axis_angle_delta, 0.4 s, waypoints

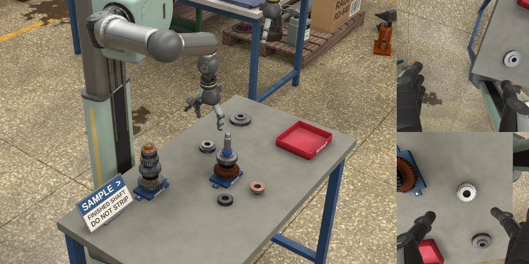R 404 -103 960, 1 4 -100, -93 38 0, 94, tips 0 -56 145, 23 102 129, 0 55 147, -23 98 133. L 452 403 1105, -1 0 -100, 0 -100 0, 126, tips 0 76 145, 23 -74 147, 0 -74 147, -23 -74 147. Base. Camera 1087 -1655 2048, -35 75 -56, 91 43 0

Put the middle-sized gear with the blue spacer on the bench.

right position: 5.4 -5.6 8.0; rotation: 0.72 -0.37 -0.59 17.2; gripper: 9.5; thumb: 0.0 -0.1 0.0; index: 0.0 0.0 0.0; middle: 0.0 0.0 0.0; ring: 0.0 0.4 -0.4
left position: 0.0 -0.1 0.0; rotation: 0.78 -0.63 -0.03 0.2
base: 0.0 0.0 0.0
